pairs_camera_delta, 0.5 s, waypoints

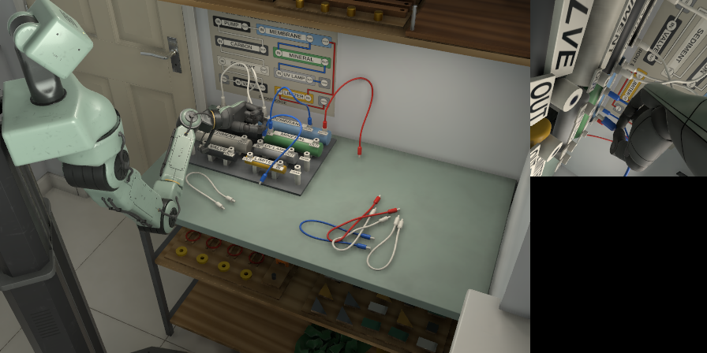R 7 -164 1902, 96 27 -9, 24 -58 78, 0, tips 22 50 130, 24 68 132, 8 54 77, -13 51 68. Base. Camera 1249, -4 -76 -65

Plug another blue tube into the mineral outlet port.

position x=+0 y=+9 z=+8 rotation rx=+0.4 ry=-0.6 rz=+1.3 thumb thumb_x=+1 thumb_y=+10 thumb_z=-6 index index_x=+2 index_y=-10 index_z=-6 middle middle_x=+0 middle_y=+0 middle_z=+0 ring ring_x=+0 ring_y=+0 ring_z=+0 | base forward=+0 left=+0 turn_left=+0.0
